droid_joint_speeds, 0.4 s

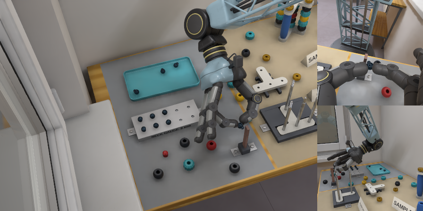R joints 12 64 47 92 -13 98 -62, 504 209 879, -88 -9 -47, -19 97 15, 7, tips 0 -16 158, 30 95 177, 0 14 162, -30 105 172. Torso joints 447. Base. Camera -47 462 1715, 62 -6 -78, -19 -98 -8

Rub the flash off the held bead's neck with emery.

[0.09, 0.21, -0.04, -0.10, 0.25, 0.14, -0.01, 1.00, 0.000, 0.000, 0.000, 0.000, 0.000, 0.000, 0.000, 0.000, 0.000, 0.000, 0.000, 0.000, 0.000, 0.000, 0.000, 0.000]
